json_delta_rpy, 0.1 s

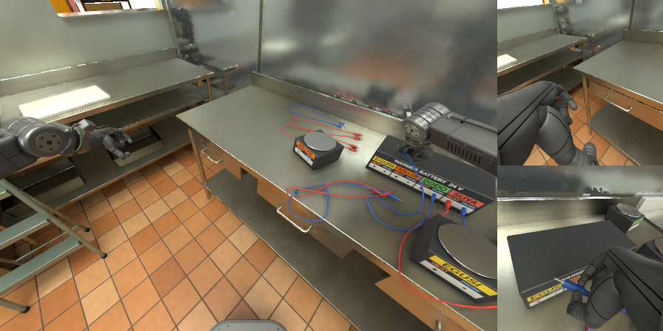R 596 -524 160, 41 7 -91, -11 -99 -12, 1, tips 15 29 90, 15 47 91, 6 38 53, -9 36 47, -19 35 42. L 562 362 209, 20 -51 -84, -94 -34 -2, 34, tips 13 -7 93, 13 -71 94, 5 -37 62, -8 -34 55, -18 -33 50. Base. Head 0 45. Camera 135 0 563, 71 0 -71, 0 -100 0

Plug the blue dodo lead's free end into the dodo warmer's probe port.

{"right": {"position": {"x": -4.4, "y": -6.0, "z": -1.6}, "rotation": {"roll": -0.1, "pitch": -0.1, "yaw": -0.9}, "grip": 0.00, "thumb": {"thumb_x": -0.8, "thumb_y": -1.6, "thumb_z": 0.5}, "index": {"index_x": -0.5, "index_y": 1.8, "index_z": 0.6}}, "left": {"position": {"x": -0.1, "y": -0.3, "z": 0.2}}}
